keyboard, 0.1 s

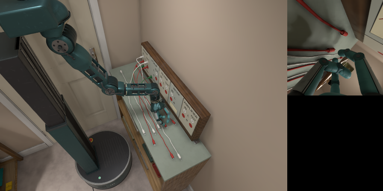R 117 980 582, 42 64 -64, 36 -77 -53, 26, tips 0 29 106, 15 9 152, -15 9 152. Base. Camera 1864, -2 77 64, 100 2 0

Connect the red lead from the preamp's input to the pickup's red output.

> f8 w1 x1
